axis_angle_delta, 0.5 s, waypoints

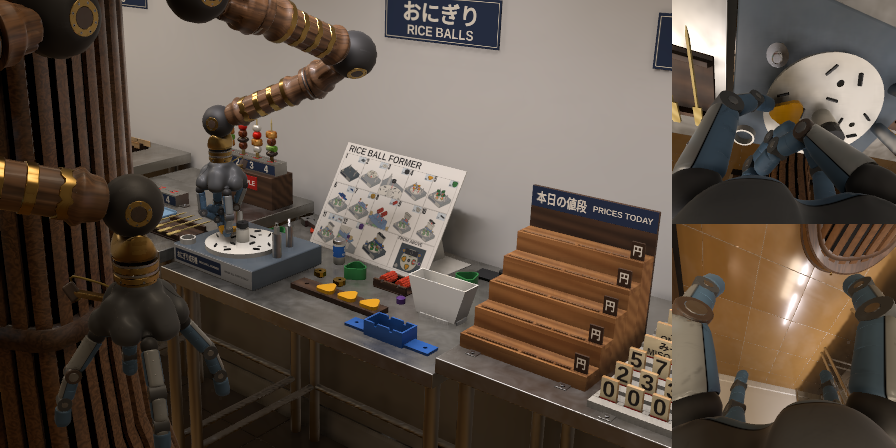R 300 -444 241, 0 0 -100, 77 64 0, 195, tips 0 -110 179, 109 0 179, 0 109 179, -109 0 179. L -60 642 96, 2 -1 -100, 80 60 1, 0, tips 0 -33 116, 31 0 178, 0 8 144, -31 0 178. Base. Camera 876 -1433 883, -27 90 -33, 96 29 1

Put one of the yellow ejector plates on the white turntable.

right position: 0.0 0.0 0.0; rotation: 0.99 0.10 0.03 0.1; thumb: 0.0 0.0 0.0; middle: 0.0 0.0 0.0; ring: 0.0 0.0 0.0
left position: 0.0 0.0 -0.3; thumb: 0.0 0.0 0.3; index: 0.4 0.0 -0.1; middle: 0.0 0.4 -0.4; ring: -0.4 0.0 -0.1
base: 0.0 0.0 0.0
